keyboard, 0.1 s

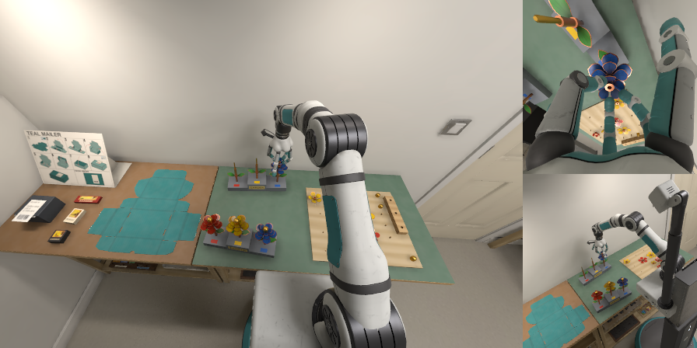R 90 687 670, 0 100 0, 100 0 0, 28, tips 0 -21 146, 97 -32 141, 13 18 146, -14 18 146, -97 -32 141. Base. Camera 894, 0 76 64, 100 0 0

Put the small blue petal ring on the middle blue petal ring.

> f3 x15
